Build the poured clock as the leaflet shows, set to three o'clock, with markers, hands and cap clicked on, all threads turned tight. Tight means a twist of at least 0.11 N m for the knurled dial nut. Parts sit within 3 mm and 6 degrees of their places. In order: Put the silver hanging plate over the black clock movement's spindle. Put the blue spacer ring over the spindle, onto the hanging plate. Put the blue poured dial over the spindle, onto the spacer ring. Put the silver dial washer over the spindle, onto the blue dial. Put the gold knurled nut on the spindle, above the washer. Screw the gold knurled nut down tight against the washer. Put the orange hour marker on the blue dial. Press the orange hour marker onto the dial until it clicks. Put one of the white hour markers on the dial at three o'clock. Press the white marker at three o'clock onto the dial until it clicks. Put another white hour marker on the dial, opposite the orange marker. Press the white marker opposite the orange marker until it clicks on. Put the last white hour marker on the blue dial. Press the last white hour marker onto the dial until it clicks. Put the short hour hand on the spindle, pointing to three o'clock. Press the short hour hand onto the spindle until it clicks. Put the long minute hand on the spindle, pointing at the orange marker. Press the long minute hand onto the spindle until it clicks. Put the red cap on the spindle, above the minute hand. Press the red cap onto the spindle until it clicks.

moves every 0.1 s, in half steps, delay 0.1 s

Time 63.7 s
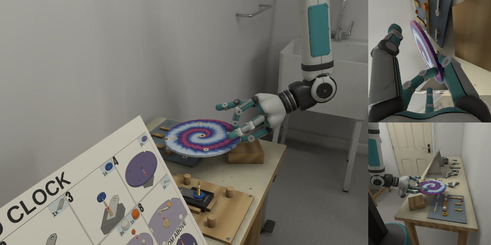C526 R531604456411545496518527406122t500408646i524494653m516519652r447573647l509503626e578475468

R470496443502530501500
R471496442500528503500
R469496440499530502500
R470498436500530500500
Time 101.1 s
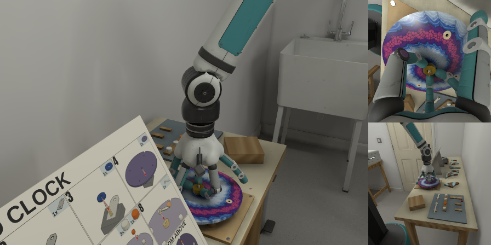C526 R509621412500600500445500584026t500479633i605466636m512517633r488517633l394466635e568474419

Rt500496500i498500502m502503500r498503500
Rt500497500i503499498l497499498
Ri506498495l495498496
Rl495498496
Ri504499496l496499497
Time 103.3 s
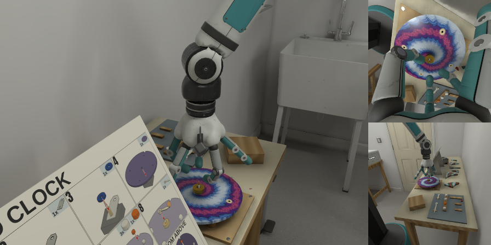C526 R509609412500600500445500584050t500466640i609465632m520527640r481526640l391464632e573467420

Rt500453503i479507512m527538503r473538503l521507512
Rt500470497m518526497r481525497
Rr490513497
hold
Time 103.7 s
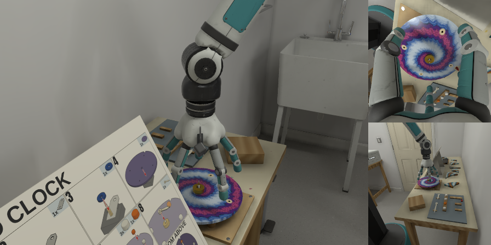C526 R509609412500600500445500584157t500412648i587472646m550570648r450569648l413472646e573467420

Rt500499499
R503496502500494500500t500504500i497501500m499498500r502497500l504501500
R503496502500484500500t500508500i493502500m496494500r504494500l507502500
R503498500500470500500t500511500i491503500m495492500r506492500l509503500
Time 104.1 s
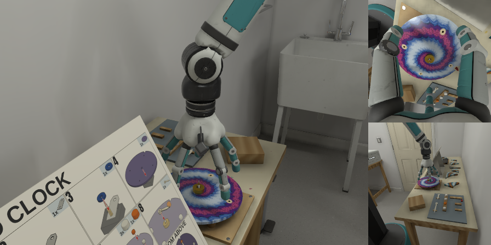C526 R509609412500600500443500582158t500412647i583473647m552571647r449570647l417473647e573467420

R503498500500460500500t500510499i490503499m494492499r506492499l509503499
R503498500499452502500t500508499i490503499m494492499r506492499l510503499
R502498501499442502500t500506500i490503500m494492500r506491500l510503500
R503498502500436500500t500505500i490503500m494492500r507491500l510503500
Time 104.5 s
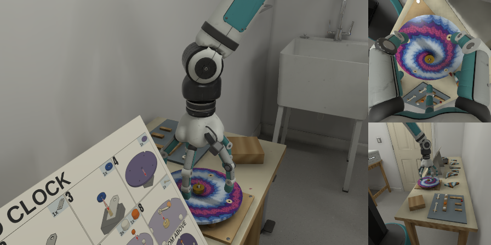C526 R509609412500600500419500559133t500425646i571477646m544561647r456560646l429477646e573467420

R504498501500432500500t500506500i490503500m494491500r507491500l511504500
R503498500500430500500t500507500i489504500m493491500r507491500l511504500
R502498501500432500500t500507500i489504500m493491500r507491500l511504500
R502498501500432500500t500508500i489504500m493491500r507490500l511504500
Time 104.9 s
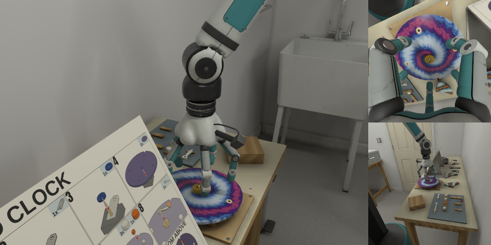C526 R509609412500600500401500511111t500432647i559481646m537550647r464549647l441481646e573467420

R503498500500430500500t500508500i489504500m493491500r507490500l511504500
R503498500500430500500t500509500i488503500m493490500r507490500l511504500
R504498501500432500500t500509500i489503500m493490500r507490500l511503500
R503496502500432500500t500509500i489503500m493490500r507490500l511503500
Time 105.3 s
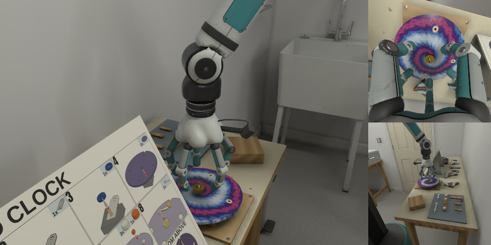C526 R509609412500600500409500459086t500443647i546485647m529540647r472538647l454486647e573467420

R502496501500430500500t500510500i489504500m493490500r507490500l512503500
R502498501500430500500t500511500i489504500m493490500r507490500l511504500
R503498500500430500500t500511500i489504500m493490500r507490500l511504500
R503498500499430502500t500511500i489504500m493490500r504494500l511504500
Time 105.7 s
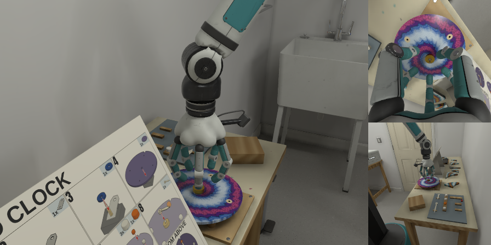C526 R509609412500600500442501419059t500455647i533489647m520528647r481527647l467489647e573467420

R503498500499432502500t500511500i495502500m497495500r503496500l505502500
R503498502500432500500t500511500i495502500m497496500r502497500l505501500
R503498502500430500500t500511500i497501500
R503498500500430500500t500504498i491503497m494492496r505493497l509503497
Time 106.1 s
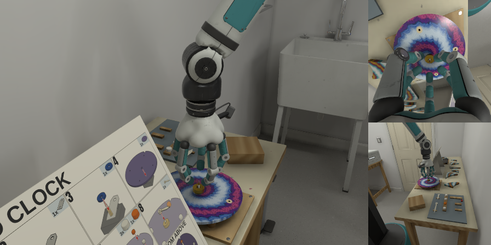C526 R509609412500600500491500400040t500469647i525492647m516521647r484521647l475492647e573467420

R503498500500430500500t500515492i476507486m485480486r515480486l524508486
R503498500500430500500t500502500i500499500m500501500r500501500l499500500
R503498502500432500500t500504499i496501498m498497498r503497498l504501498
R502496501500432500500t500509496i490504494m494491494r507491494l510504494
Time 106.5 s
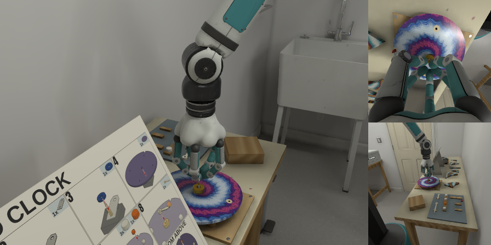C526 R509609412500600500543500410018t500478644i513495642m508512642r491512642l486495642e573467420

R502496501500430500500t500497503i508498504m505506504r495506504l492498504
R503498500499432502500t500495503r493509505
R504498501499436502500t500492505
R503498502500442500500l494498502
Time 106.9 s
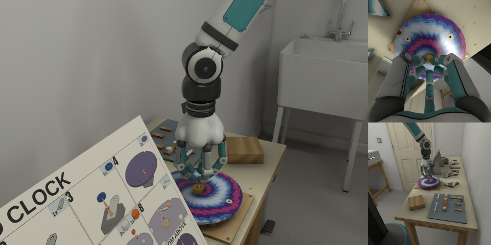C526 R509609412500600500582500442027t500477646i519493646m512516646r488517645l480494646e573467420

R502498501500450500500
R503498500500456500500
R503498500500462500500
R503498500500470500500m500501500
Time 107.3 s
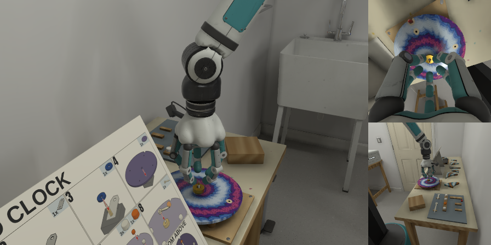C526 R509609412500600500597500476033t500475647i523492647m514519647r486520646l477493647e573467420

R503498502500478500500
R503508502500486500500
R502530501499494502500
R503542500
